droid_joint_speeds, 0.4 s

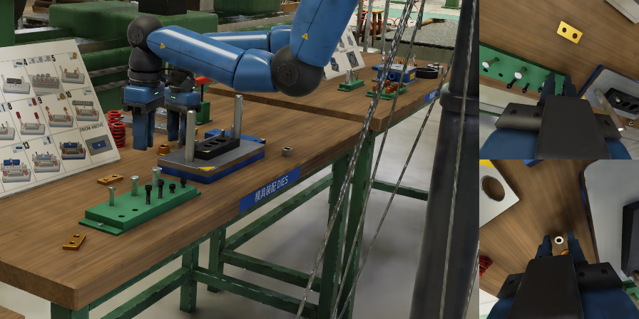R joints -11 24 59 0 -83 122, 562 -125 28, 0 0 -100, -93 37 0, 33. L joints -5 12 90 0 -102 7, 509 182 102, 0 0 -100, 4 -100 0, 19. Torso joints 801. Base. Camera -127 1456 529, 30 -90 -30, -94 -33 7

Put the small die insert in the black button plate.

[0.00, 0.00, 0.00, 0.00, 0.00, 0.00, 1.00, 0.00, 0.00, 0.00, 0.00, 0.00, 0.00, 0.80, 0.000, 0.000, 0.000, 0.000]
